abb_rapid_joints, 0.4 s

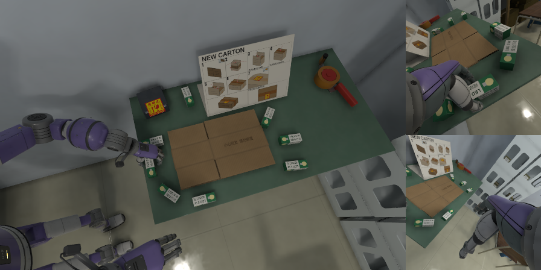R joints 97 46 -46 123 62 -108 59, 472 -163 359, 0 0 -100, 100 0 0, 96, tips 15 -12 123, 21 106 124, 4 106 125, -13 107 122. L joints 53 41 -44 98 46 -64 30, 502 154 26, -19 -16 -97, -96 22 16, 54, tips 15 -12 125, 21 -81 126, 4 -81 125, -13 -82 122. Torso joints 465. Base. Camera 616 -147 987, 15 32 -94, 91 -41 0
T_ROB_R: MoveAbsJ [97.3,46.3,-46.4,123.4,62.2,-108.0,59.2], vmax, fine, tool0;
T_ROB_R: g_MoveTo 96.0;
T_ROB_R: Set_thumb [14.9,-12.0,123.1];
T_ROB_R: Set_index [21.1,105.6,124.2];
T_ROB_R: Set_middle [3.9,106.3,125.3];
T_ROB_R: Set_ring [-12.6,106.7,121.6];
T_ROB_L: MoveAbsJ [52.7,40.7,-44.1,97.7,45.7,-64.1,30.4], vmax, fine, tool0;
T_ROB_L: g_MoveTo 54.1;
T_ROB_L: Set_thumb [15.1,-12.0,124.6];
T_ROB_L: Set_index [21.2,-81.2,125.5];
T_ROB_L: Set_middle [4.1,-80.9,125.0];
T_ROB_L: Set_ring [-12.7,-81.9,121.7];
Set_torso [464.8];
Set_base [0.0,0.0,0.0];

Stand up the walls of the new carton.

T_ROB_L: MoveAbsJ [53.9,41.5,-43.3,100.2,46.7,-66.9,31.4], vmax, fine, tool0;
T_ROB_L: g_MoveTo 54.3;
T_ROB_L: Set_thumb [15.3,-11.3,123.8];
T_ROB_L: Set_index [21.2,-81.7,124.8];
T_ROB_L: Set_middle [4.2,-80.8,124.9];
T_ROB_L: Set_ring [-12.7,-82.1,121.7];
